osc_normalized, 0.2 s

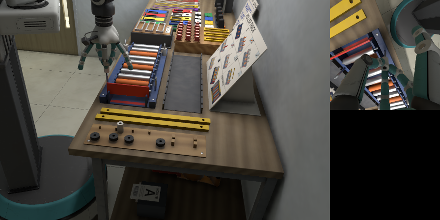R 317 -212 926, 0 0 -100, 17 99 0, 14, tips 0 -14 145, 89 -29 145, 8 12 145, -10 13 145, -89 -29 145. Base. Camera 221 -1242 1425, 26 78 -56, 96 -27 6

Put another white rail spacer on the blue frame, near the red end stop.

[-0.002, 0.000, -0.030, 0.000, 0.000, 0.000, 1.00, 0.000, 0.000, 0.000, 0.000, 0.000, 0.000, 0.000, 0.000, 0.000, 0.000, 0.000, 0.000, 0.000, 0.000, 0.000, 0.000, 0.000, 0.000]
